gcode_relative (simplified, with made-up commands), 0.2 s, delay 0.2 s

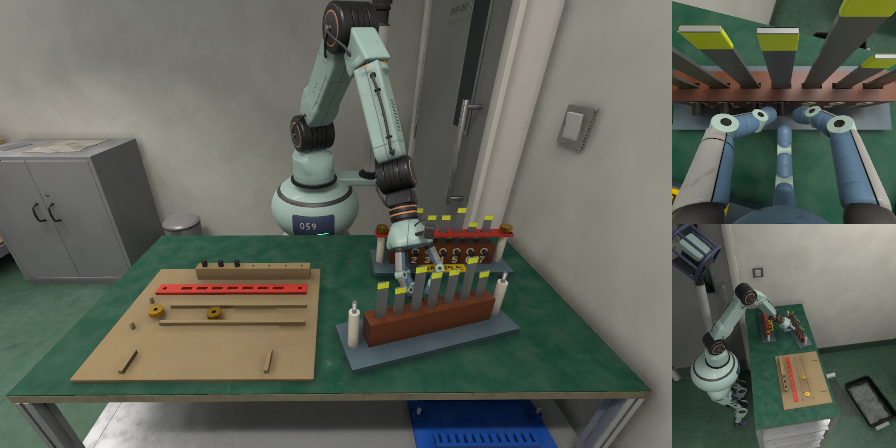R 540 245 69, 57 15 -80, -17 -94 -30, 18, tips 0 -18 146, 15 11 146, -11 7 144. Base. Camera 1039 66 493, -88 1 -47, 1 100 0

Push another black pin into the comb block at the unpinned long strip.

G91 G1 X-4.8 Y-13.6 Z0.3 A1.0 B2.9 C0.5 S22.5
